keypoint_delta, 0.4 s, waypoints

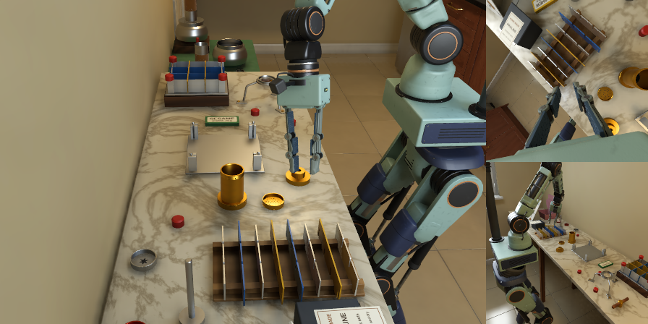R 137 521 840, 6 94 -32, -87 20 45, 32. Base. Camera 704, 1 53 85, 100 -1 0

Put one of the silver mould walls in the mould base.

R560510418493509519495494481 B500500500
